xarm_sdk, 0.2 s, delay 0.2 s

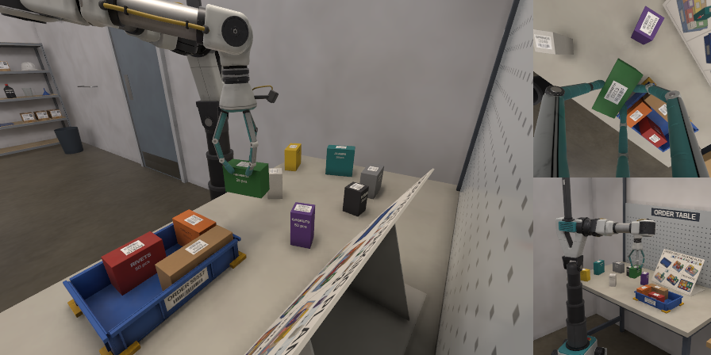R 261 -423 200, 0 0 -100, -18 -98 0, 54, tips 0 -44 199, 22 17 202, -23 17 202. Base. Camera 470 -982 432, -23 88 -41, 97 24 -4
arm.set_servo_cartesian([261.1, -422.6, 199.5, 179.8, 0.0, -10.5])
arm.set_gripper_position(263)
arm.move_thumb(0.0, -43.7, 199.1)
arm.move_index(22.2, 16.8, 201.9)
arm.move_middle(-23.4, 16.8, 201.8)
base.move(0.0, 0.0, 0.0)

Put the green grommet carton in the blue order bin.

arm.set_servo_cartesian([208.2, -535.9, 194.7, 179.1, -0.2, -15.3])
arm.set_gripper_position(190)
arm.move_thumb(0.0, -31.0, 197.6)
arm.move_index(25.2, 9.6, 201.7)
arm.move_middle(-25.9, 9.9, 201.4)
base.move(0.0, -0.1, 0.0)
